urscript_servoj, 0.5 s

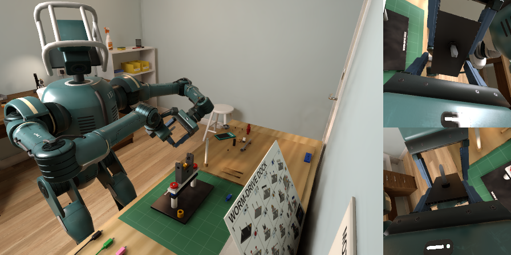R joints 93 15 -86 108 -75 51 20, 322 150 199, -18 68 -71, 89 -19 -40, 69. L joints 83 71 -85 113 -38 80 -54, 319 184 173, -41 -71 -57, -89 19 41, 86. Torso joints 332. Base. Camera 859 -525 637, -47 77 -42, 85 53 3
servoj([1.6205, 0.2650, -1.4927, 1.8818, -1.3116, 0.8854, 0.3503]) # right
rq_move(94) # right
servoj([1.4524, 1.2437, -1.4831, 1.9705, -0.6589, 1.4049, -0.9466]) # left
rq_move(55) # left
set_torso([0.332])
set_base([0.000, 0.000, 0.0000])

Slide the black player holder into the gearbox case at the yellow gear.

rq_move(117) # right
servoj([1.5041, 1.2510, -1.4281, 1.8089, -0.6081, 1.5943, -0.9701]) # left
set_base([0.000, 0.000, -0.0001])
